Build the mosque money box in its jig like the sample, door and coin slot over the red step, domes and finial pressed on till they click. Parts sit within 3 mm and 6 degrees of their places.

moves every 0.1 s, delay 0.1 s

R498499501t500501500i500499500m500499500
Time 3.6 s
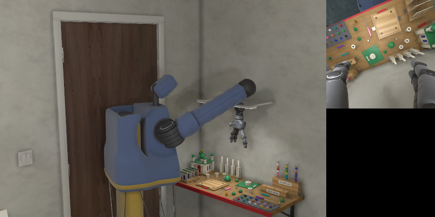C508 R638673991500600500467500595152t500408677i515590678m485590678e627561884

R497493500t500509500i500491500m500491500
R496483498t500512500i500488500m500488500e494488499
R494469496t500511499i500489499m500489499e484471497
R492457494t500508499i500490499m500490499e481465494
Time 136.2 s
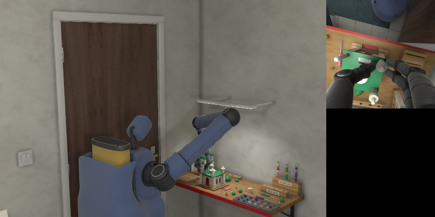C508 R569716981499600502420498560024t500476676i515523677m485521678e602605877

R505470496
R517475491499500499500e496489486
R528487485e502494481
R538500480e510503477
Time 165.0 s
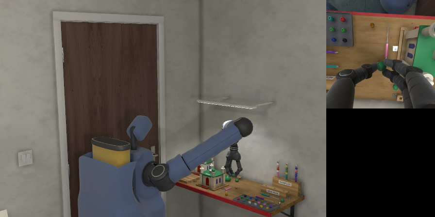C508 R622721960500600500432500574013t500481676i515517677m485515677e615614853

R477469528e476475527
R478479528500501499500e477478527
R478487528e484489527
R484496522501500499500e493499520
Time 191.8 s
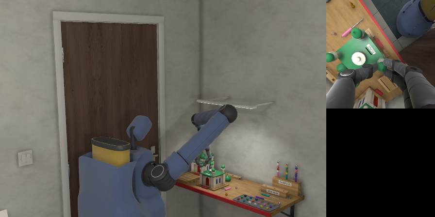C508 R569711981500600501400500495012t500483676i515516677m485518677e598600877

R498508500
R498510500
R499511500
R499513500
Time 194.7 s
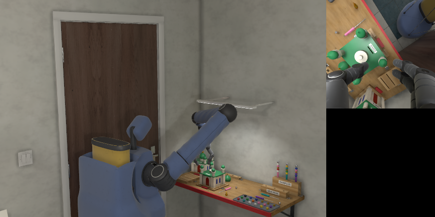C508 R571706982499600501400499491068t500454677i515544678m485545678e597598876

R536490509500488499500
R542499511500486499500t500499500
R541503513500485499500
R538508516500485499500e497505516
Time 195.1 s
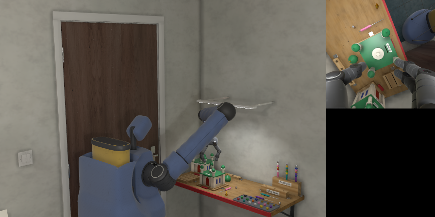C508 R586703986499600500404499472074t500451676i515548678m485548678e595596876

R535513519500484499500e496507521
R532519523500482499500e497511527
R531523526500481499500e500517530
R529526525501482499500e508527529
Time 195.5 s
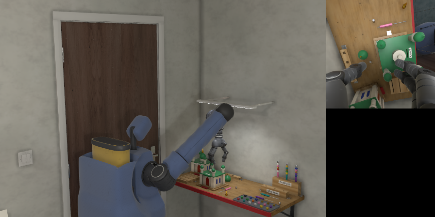C508 R601709994499600499414499449075t500451676i515548678m485548678e593598884

R526527522501485499500e510530525
R525530517501489499500e508527522
R523531514501493499500e511530519
R521531510e517535515
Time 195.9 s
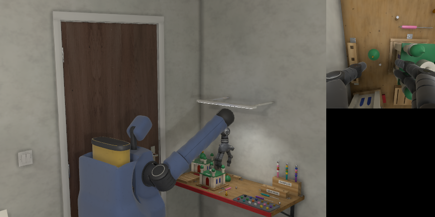C508 R614722999499600499425499433075t500451676i515548678m485548678e596608894

R517529506e515531512
R511523503
R504515502
R500506501500500499500
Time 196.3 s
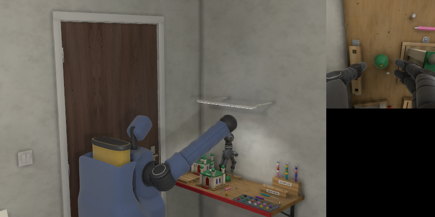C508 R620733999499600500426499432075t500451676i515548678m485548678e601619899

hold
hold
R499499499
hold
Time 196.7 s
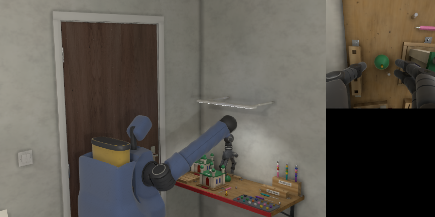C508 R621734999500600500426500432075t500451676i515548678m485548678e601620899

hold
R498502500t500505500i500495500m500495500
R497505500
R497510500t500505500i500495500m500495500
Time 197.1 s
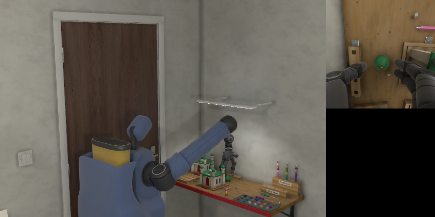C508 R621735999500600500426500432071t500453676i515546678m485546678e601621899

R497513501t500505500i500495500m500495500
R498514501t500505500i500495500m500495500
R498513500t500505500i500495500m500495500
R498510500t500505500i500495500m500495500
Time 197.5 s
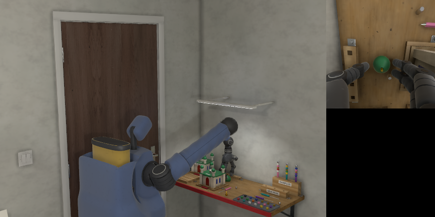C508 R620741999500600500426500432059t500459677i515540678m485540678e603624900

R498507500t500505500i500495500m500495500
R499503500t500505500i500495500m500495500
Rt500505500i500495500m500495500
Rt500505500i500495500m500495500
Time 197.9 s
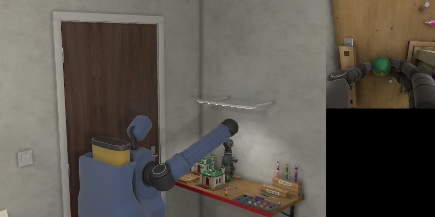C508 R620744999500600500426500432048t500464677i515535678m485535678e604626901

Rt500501500i500495500m500499500
Rt500505499i500496499m500496499
Rt500515496i500490497m500489497
R498496500t500524492i500484495m500483495
R498494500t500525491i500482494m500482494
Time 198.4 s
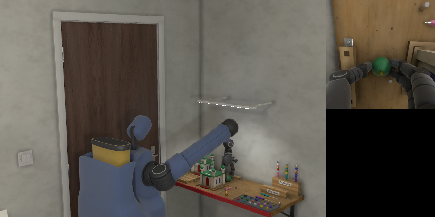C508 R620744999500600500426500432043t500467677i515532678m485532678e604626901

R499490500t500525491i500481494m500480494
R499489500
R499489500
R498491500
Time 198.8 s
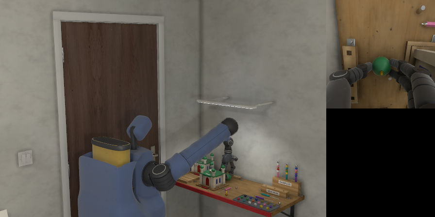C508 R620741999500600500426500432041t500468676i515532678m485532678e603625900

hold
R499497500
hold
hold
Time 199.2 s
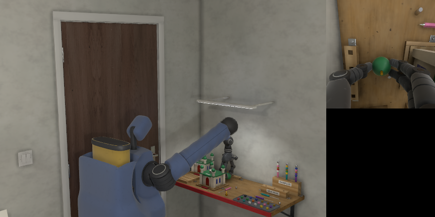C508 R620740999500600500426500432041t500468676i515532678m485532678e603624900

R496493499
R493486498
R489476495
R485470493e493483493
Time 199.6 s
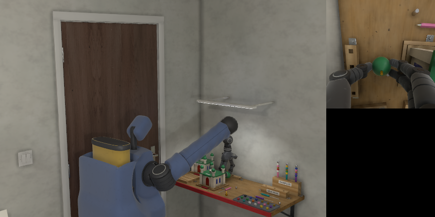C508 R618736999500600500426500432041t500468676i515532678m485532678e602622899

R481465492
R478462491
R477464488
R477468485
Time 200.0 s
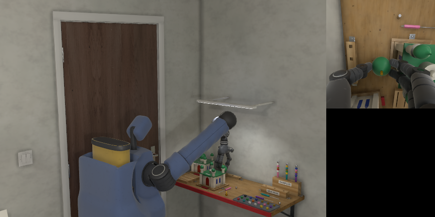C508 R610722999500600500426500432041t500468676i515532678m485532678e599613894

R476474479
R474479475
R474484471498500501500e501488478
R474488471e501489479
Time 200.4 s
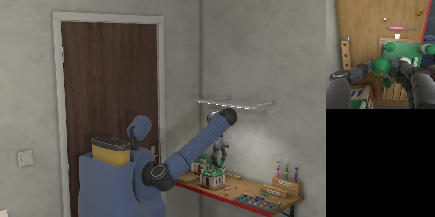C508 R600712992500600500426500432041t500468676i515532678m485532678e599606884

R473493474
R474496479
R480501487
R487503494
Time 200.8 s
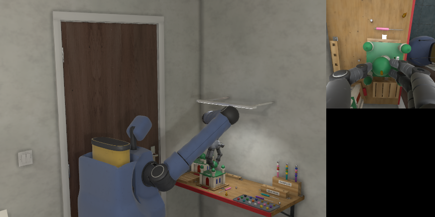C508 R590709982500600499427500432041t500468676i515532678m485532678e600602875

R493503498
hold
hold
hold
R498501500t500533486i500474491m500474491
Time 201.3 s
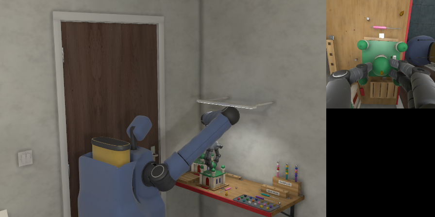C508 R588711981499600499426499432041t500468676i515532678m485532678e601602875

R498503500t500535485i500472490m500472491
R498503500t500535485i500471490
R499503500t500535485m500471491
R499502500
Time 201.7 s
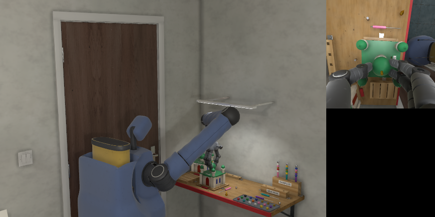C508 R588712981499600498426498432041t500468676i515531678m485532678e601603875

R499501500
R498501500
R498503500
R498504500
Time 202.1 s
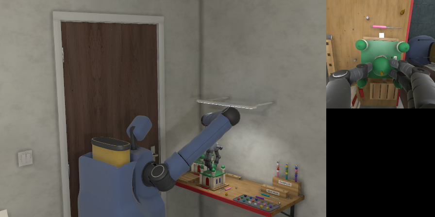C508 R588713981499600499426498432041t500468676i515531678m485532678e601604875

R499505500
R499507500
R498511500
R499514499
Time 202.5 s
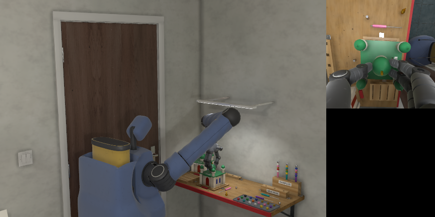C508 R588715981499600499426499432041t500469676i515532678m485532678e602605876

R498516500e503507505
R498517500
hold
hold
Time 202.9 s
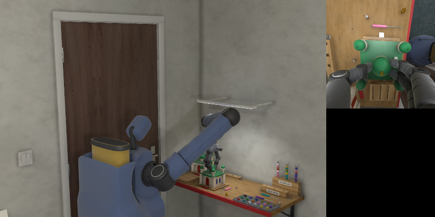C508 R588715981499600499426499432041t500468675i515531677m485532677e602605876

R499508500
R499500500
R498497500
R498496499
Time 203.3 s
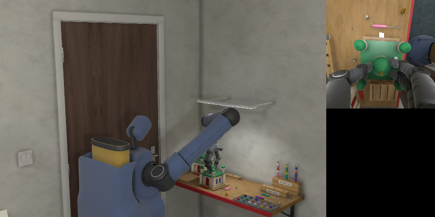C508 R588715982499600498426498432041t500469675i515532678m485532678e602605876

R498495499
R498495499
hold
hold
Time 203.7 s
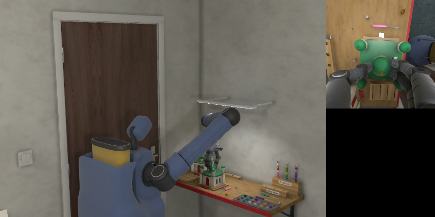C508 R588714981499600499426498432041t500469675i515531678m485532678e602604875

hold
R499500500t500518494i500485496m500485496
R499502500t500499500i500499500m500499500
Rt500499500i500501500m500501500
R498498500t500498500i500503500m500503500
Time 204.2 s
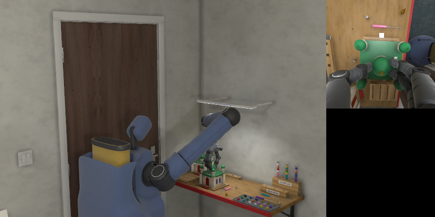C508 R588715981499600499426499432042t500467676i515532678m485532678e602604875

R498497500t500498500i500504500m500504500
R498495500t500494500i500507500m500507500
R499491499t500493500m500505500
R500485497t500495501
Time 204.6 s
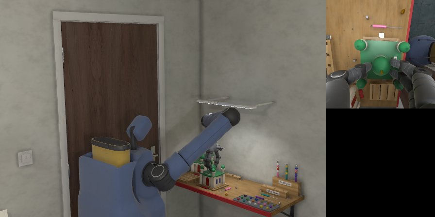C508 R588714981499600499426498432050t500464676i515536678m485537678e602604875

R502478493
R503474488e496488485
R502480477
R502490467
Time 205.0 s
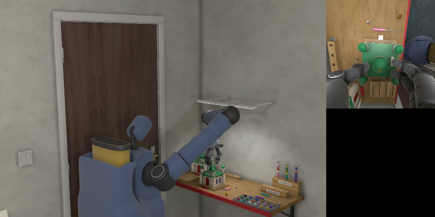C508 R589706978499600499426499432059t500458677i515540678m485540678e600600871

R506503462500500500500
R509511462
R510517462500499500500e516511465
R511518463e515511465
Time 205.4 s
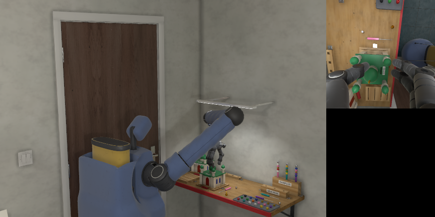C508 R592706963500600500427499432059t500459677i515540678m485540678e605601856

R511519464e515513467
R511521467e515516470
R512524469500500500500e514518472
R513526470e514519474
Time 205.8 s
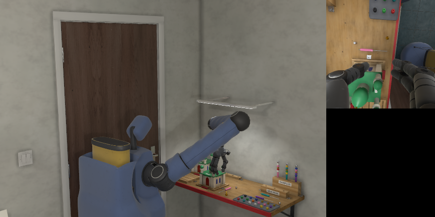C508 R597715948500600500427500432059t500459677i515540678m485540678e611606842

R514530468e515521473
R514532467e515523472
R512529471
R509522478
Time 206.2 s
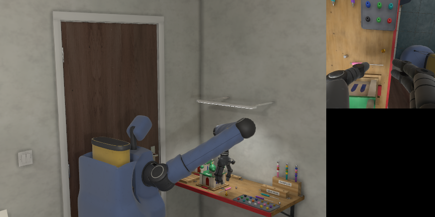C508 R604730933499600500427500432059t500459677i515540678m485540678e618616827

R505516487
R502512494
R499506498
R499501499
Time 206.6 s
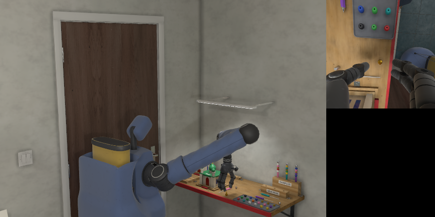C508 R607737928499600500427500432059t500459677i515540678m485540678e620620824

hold
hold
Rt500504500i500496500m500496500
Rt500512500i500488500m500488500
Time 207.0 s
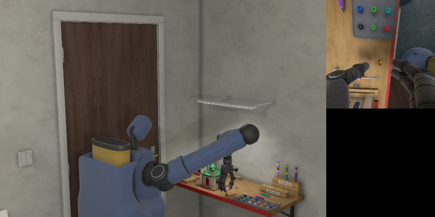C508 R607737928500600500427500432059t500459677i515540678m485540678e620620824

Rt500512500i500488500m500488500
Rt500512500i500488500m500488500
Rt500502500i500499500m500499500
Rt500505498i500496499m500496499
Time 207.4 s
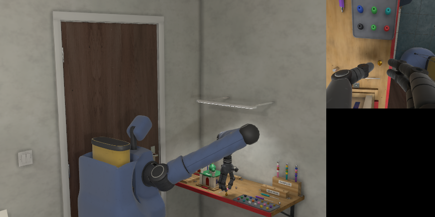C508 R607737928500600500427500432032t500472677i515527678m485527678e620620824

Rt500501500i500499500m500499500
Rt500505499i500496499m500496499
Rt500507499i500495499m500494499
Rt500499500i500500501m500500501
Rt500502500i500498500m500498500
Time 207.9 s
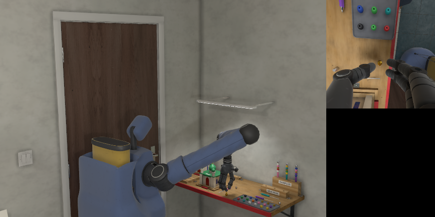C508 R607737928500600500427500432025t500477676i515524677m485524677e620620824

Rt500498501i500500501m500501501
Rt500502500i500498500m500498500
Rt500499501i500499500m500500501
hold
Rm500501500
Rt500499500
hold
R499500500
R499502500
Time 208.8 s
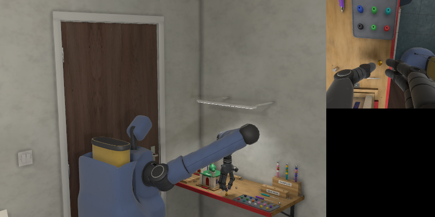C508 R607737928500600500427500432025t500476677i515523678m485523678e620620824

R500506500
R501508500
R501509500
R501509500e502505502
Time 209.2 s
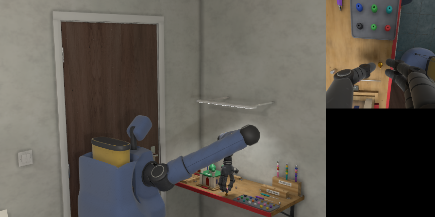C508 R608741928500600500427500432025t500475677i515523678m485523678e621621825

R500510500
R500509500
R499506500
R499503500
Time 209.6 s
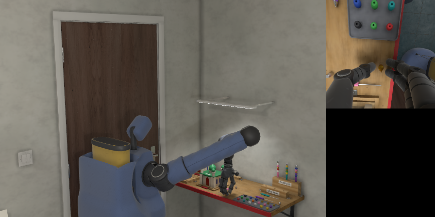C508 R608745928500600500427500432025t500475677i515523678m485523678e621623826

hold
hold
R499499500
hold
hold
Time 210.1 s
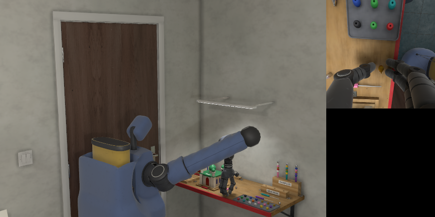C508 R608746928500600500427500432025t500475677i515523678m485523678e622624826

hold
R498498500t500507499m500492497
hold
Rt500507499m500493498
Rt500507499m500494499
Rt500507499m500495499
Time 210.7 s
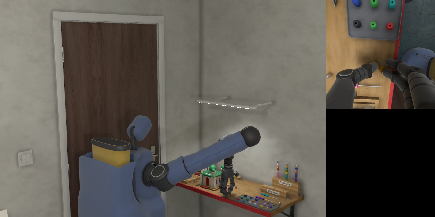C508 R608746928500600500427500432015t500482676i515523678m485516676e622624826

Rt500507499m500495499
Rt500507498m500494498
Rt500507498
Rt500507498
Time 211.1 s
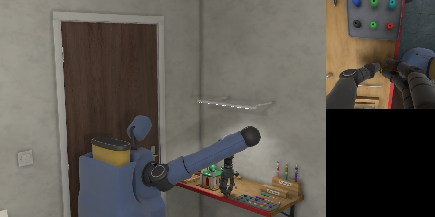C508 R608746928500600500427500432008t500488675i515523678m485513676e622624826

Rt500507498
hold
hold
R499496500
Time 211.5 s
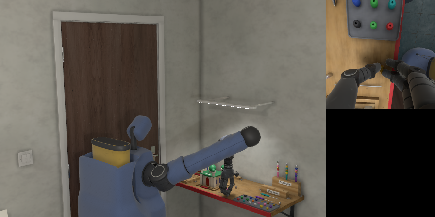C508 R608746928500600500427500432006t500490675i515523678m485514676e622624826

R499493500
R499490500
R499489500
R499490500
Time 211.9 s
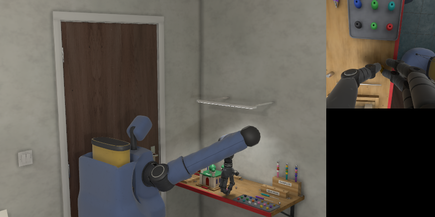C508 R608744928500600500427500432006t500490675i515523678m485514676e621623826

R499492500
hold
hold
R498498500
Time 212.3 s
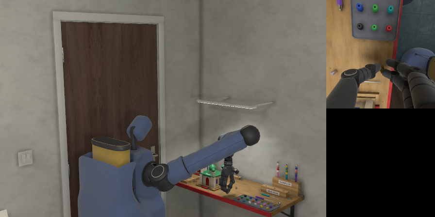C508 R608741928500600500427500432006t500490675i515523678m485514676e621622825

hold
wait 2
R498493504
R496486509e496492507
R492478518e493486515
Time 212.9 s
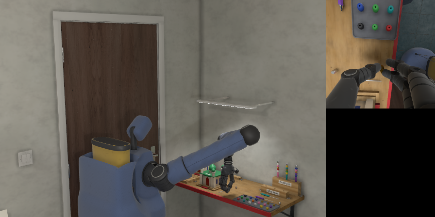C508 R608739929499600500427500432006t500490675i515523678m485514676e621622825

R489471528
R487465536
R485461540
R484458542e483476536
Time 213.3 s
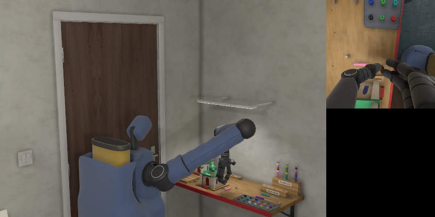C508 R604727942500600500427500431006t500490675i515523678m485514676e617614835

R484457542e481476536
R485458541e480478534
R485461540
R485466537
